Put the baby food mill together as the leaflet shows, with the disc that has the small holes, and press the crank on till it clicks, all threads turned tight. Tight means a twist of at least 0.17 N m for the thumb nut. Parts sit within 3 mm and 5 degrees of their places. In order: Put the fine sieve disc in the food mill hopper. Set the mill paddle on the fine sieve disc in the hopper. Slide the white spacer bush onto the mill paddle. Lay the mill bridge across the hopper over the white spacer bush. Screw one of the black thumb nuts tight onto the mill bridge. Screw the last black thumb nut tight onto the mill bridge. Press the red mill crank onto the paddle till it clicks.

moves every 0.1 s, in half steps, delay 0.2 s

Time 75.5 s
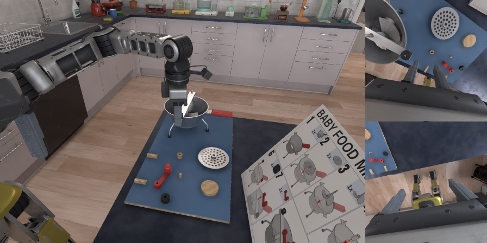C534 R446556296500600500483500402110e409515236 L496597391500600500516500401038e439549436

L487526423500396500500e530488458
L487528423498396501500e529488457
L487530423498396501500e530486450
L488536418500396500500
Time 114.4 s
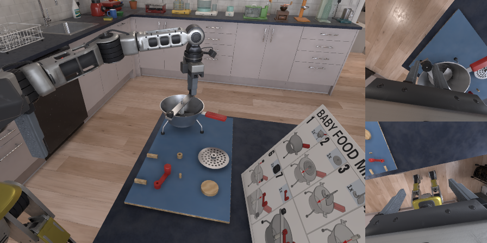C534 R446556296500600500483500402110e409515236 L509602453500600500529500404033e439555438

L501498498499422498500
L500500500500452500500
L500500500500484500500
hold
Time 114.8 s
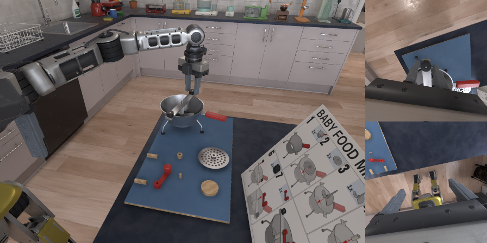C534 R446556296500600500483500402110e409515236 L509601452500600500577500436033e439554438

L500500500500500500500
hold
hold
L500500500500500500467
hold
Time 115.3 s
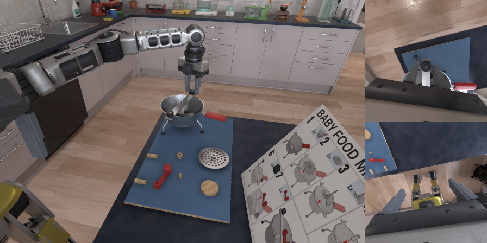C534 R446556296500600500483500402110e409515236 L509602452500600500579500438033e439554438

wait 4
L500502500
L500502500500506500500
L500502500500510500500
L500502500500512500500
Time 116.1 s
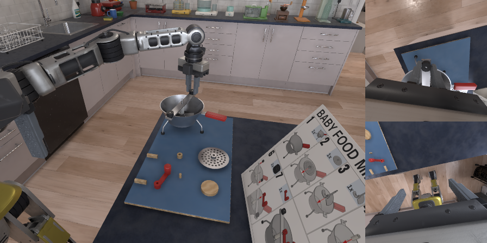C534 R446556296500600500483500402110e409515236 L509602452500600500579500438023e439554438

L500502500500512500500
L500502500500510500500
hold
hold
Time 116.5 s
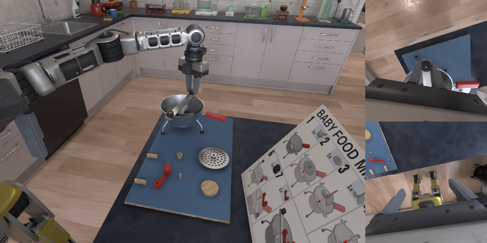C534 R446556296500600500483500402110e409515236 L509602452500600500575500434023e439555438

hold
hold
L500502500500504500510
L500502500500504500506
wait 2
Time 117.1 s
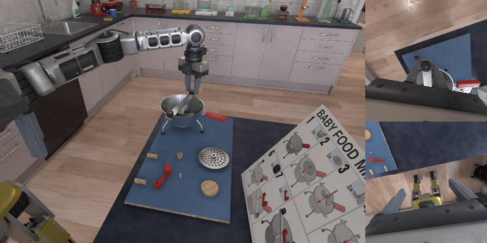C534 R446556296500600500483500402110e409515236 L509602452500600500573500432031e439555438

L500488500
L500468500
L495456483500498500500
L487456454500496500500e482478509
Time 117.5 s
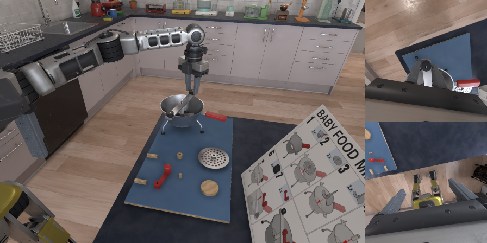C534 R446556296500600500483500402110e409515236 L509600452500600500573500431029e439554438

L478468429500496500500e474482518
L473484412500494500500
L471496404501494502500
L470502400499492502500
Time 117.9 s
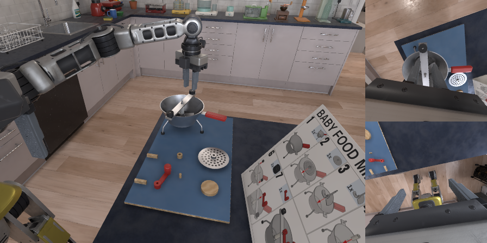C534 R446556296500600500483500402110e409515236 L506592441501600500575500433029e436551439

L470508400498492501500
L471512402498492501500e498496501
L471514402498492501500e505492495
L472516400498490501500e511490489
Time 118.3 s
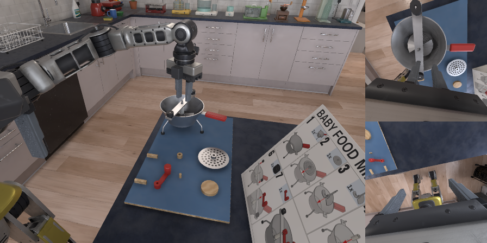C534 R446556296500600500483500402110e409515236 L500593419500600501578500438029e433551442

L473518402498490501500
L471520404498492501500
L471524404500492500500
L471526404500490500500
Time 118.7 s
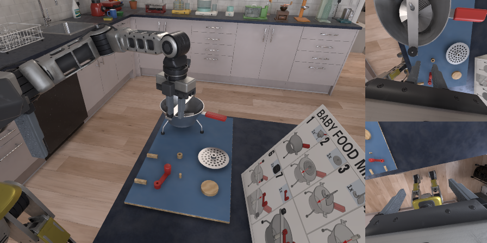C534 R446556296500600500483500402110e409515236 L494596398500600500582500443029e435549440

L472530406498492501500
L472534408498492501500e533490462
L475540409498492501500e535488455
L476548413500494500500
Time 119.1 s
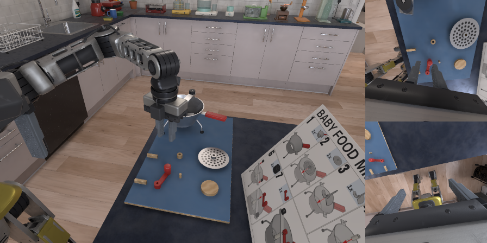C534 R446556296500600500483500402110e409515236 L488603377500600500586500449029e441549434

L478554429500496500500
L485552454498496501500
L494540477
L497522488
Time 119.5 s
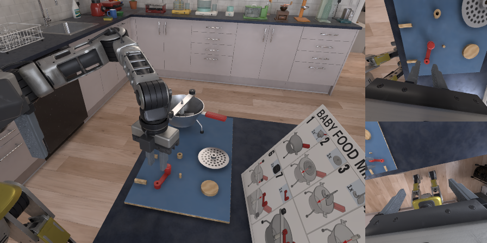C534 R446556296500600500483500402110e409515236 L483613360500600501588500453029e449548424

L499510496
hold
L500500500
hold
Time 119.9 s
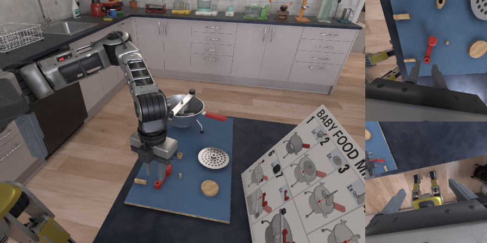C534 R446556296500600500483500402110e409515236 L482618357500600500588500453029e451550421

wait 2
L502516501500498500500
L504534501
L502540499500498500500
L502536499500496500500
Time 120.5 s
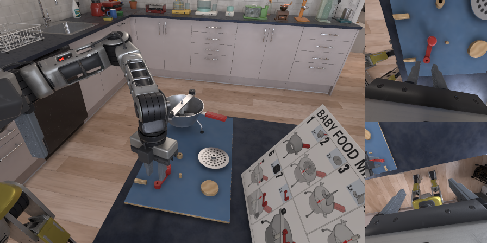C534 R446556296500600500483500402110e409515236 L483618357500600500588500453029e452551421

L500528500e505506495
L502520499
L500510500
hold
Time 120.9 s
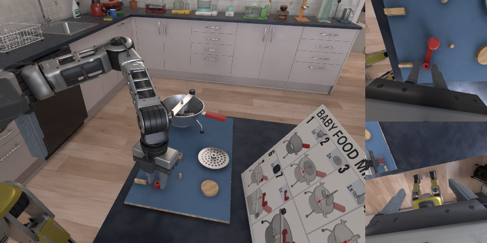C534 R446556296500600500483500402110e409515236 L483626357500600500590500456029e453554420

L500500500
hold
L500500500500500500471
hold
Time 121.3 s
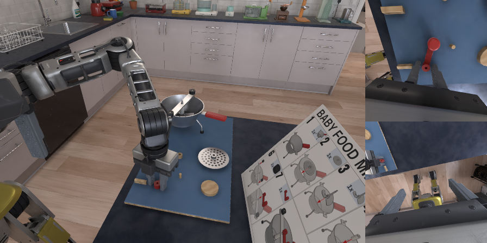C534 R446556296500600500483500402110e409515236 L483628357500600500590500456029e453554420

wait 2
L500498500
L500488500
L501474502500498500500
L504458515500480500500
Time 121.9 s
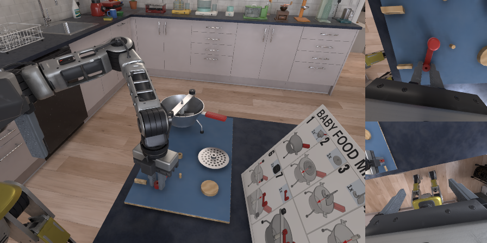C534 R446556296500600500483500402110e409515236 L483628357500600500590500456019e453554420

L510446535500458500500
L513442554500436500500e468474536
L515442569500418500500
L516448572501410502500
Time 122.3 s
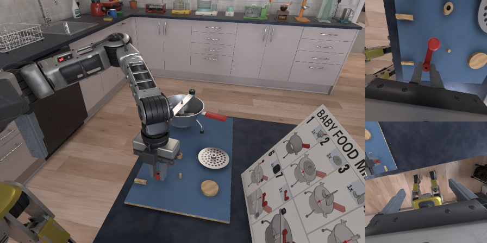C534 R446556296500600500483500402110e409515236 L484620361500600500595500470019e450551424

L518456572501408502500
L517460568502408499500
L516464564502406499500e472490525
L515466562500406500500e473490522
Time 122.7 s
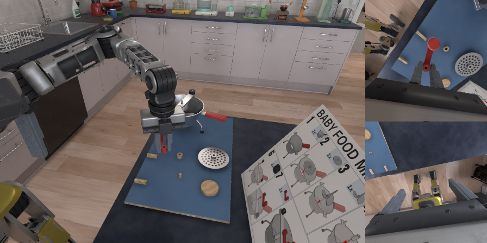C534 R446556296500600500483500402110e409515236 L487608376500600499594500535019e442548433

L516468564500406500500e476494519
L514470565501406502500e476498519
L514470565501408502500e480498516
L516472566502408499500e481498514
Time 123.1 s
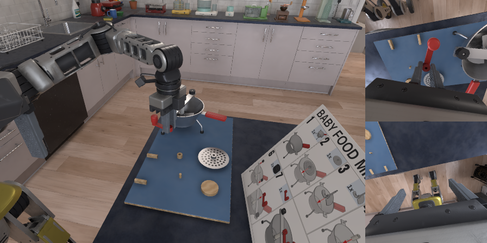C534 R446556296500600500483500402110e409515236 L491600391500600500548500588019e436547438

L517472568502406499500e482496511
L518472572500406500500
L519472576500408500500
L519476584502410499500
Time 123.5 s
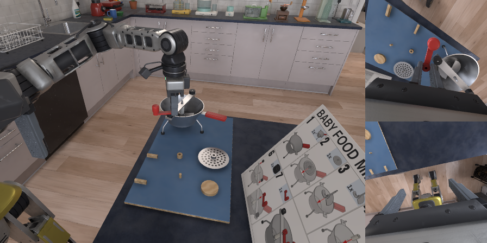C534 R446556296500600500483500402110e409515236 L494594405500600500479500598019e431546441

L520480586502414499500
L516494572500432500500
L513508554500456500500e498498501
L509510531502476499500
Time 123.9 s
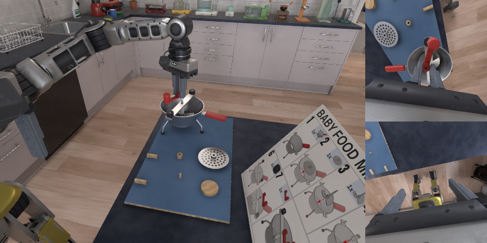C534 R446556296500600500483500402110e409515236 L498589423500600500422500562019e429547443

L504504513502490499500
L501502504
L500502500500500500500
hold
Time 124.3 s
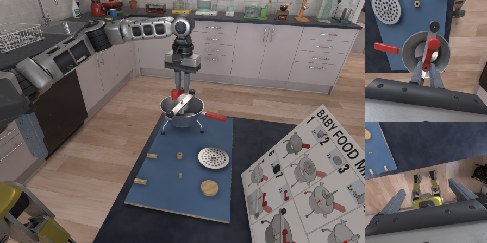C534 R446556296500600500483500402110e409515236 L499590431500600500410500543019e429547443

L500500500
hold
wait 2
L500522500
L498542501
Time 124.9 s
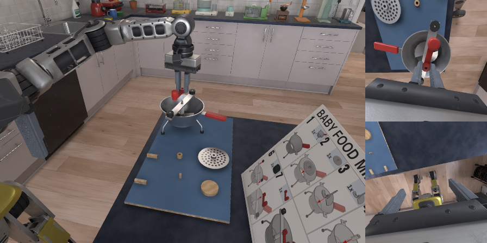C534 R446556296500600500483500402110e409515236 L500590431500600500410500543019e429547443

L498540501
L500522500
L500510500
hold
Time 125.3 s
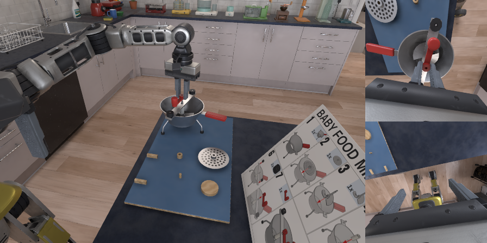C534 R446556296500600500483500402110e409515236 L499597431500600500410500543019e429550444

L500500500
hold
L500500500
L500506500
L500514500
L500516500
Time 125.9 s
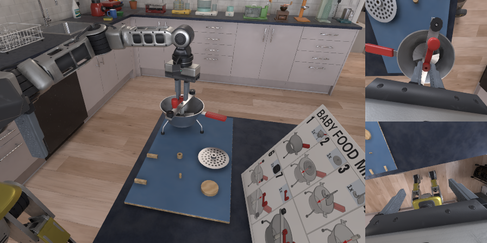C534 R446556296500600500483500402110e409515236 L499598431500600500410500543019e429550444

L500516500
L500520500
L500526500
L500528500
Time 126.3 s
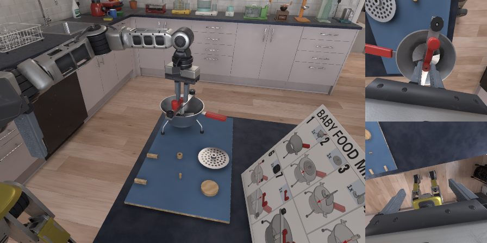C534 R446556296500600500483500402110e409515236 L499600431500600500410500543019e429551444

hold
L501526502
hold
L501524502
L500516500
